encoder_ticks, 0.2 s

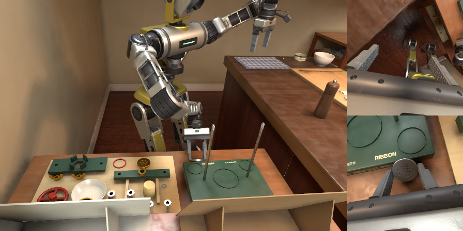R joints 72 24 -126 117 -150 100 -30, 353 -173 28, 52 -42 -74, -62 -79 1, 53. L joints 137 63 -103 119 -57 105 -122, 318 256 411, 0 0 -100, 0 -100 0, 110. Torso joints 430. Base. Camera 775 -802 703, -57 63 -54, 72 69 5
2864,2319,612,3383,338,3181,1709,53,3609,2768,875,3398,1397,3247,656,110,430,0,0,2048

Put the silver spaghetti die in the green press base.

2870,2321,615,3392,343,3186,1708,47,3609,2768,875,3398,1397,3247,656,110,430,0,0,2048
